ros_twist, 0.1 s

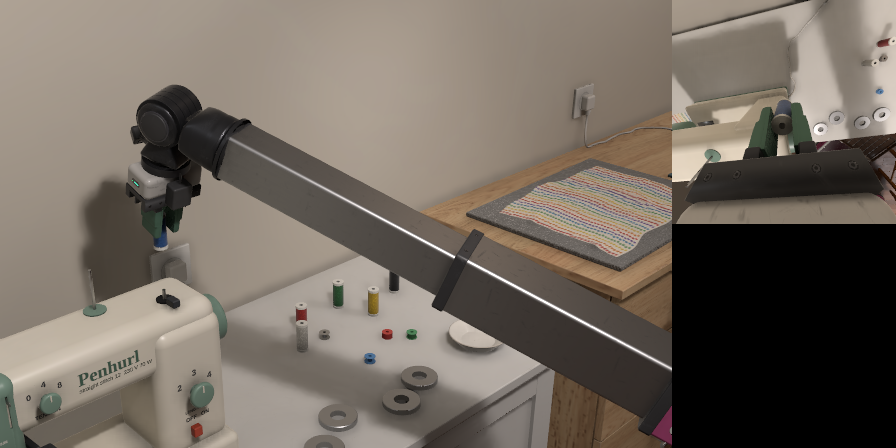R 334 1026 347, 20 20 -96, 71 -71 0, 20. Camera -904 706 899, 91 4 -41, 4 -100 -1

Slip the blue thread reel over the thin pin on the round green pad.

twist: {linear: {x: -0.207, y: 0.057, z: 0.095}, angular: {x: 0.00, y: 0.00, z: 0.00}}
gripper: {position: 0.014}
